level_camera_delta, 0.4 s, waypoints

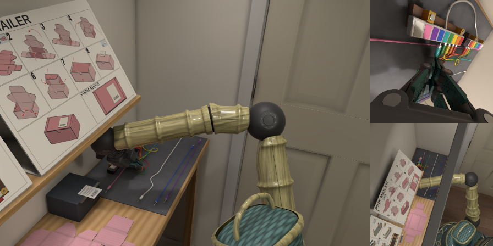R -140 727 1001, 31 76 57, 23 -64 73, 2. Base. Camera 763, 3 48 88, 100 -6 0

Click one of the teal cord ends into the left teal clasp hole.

R490500503500500500499 B500500500
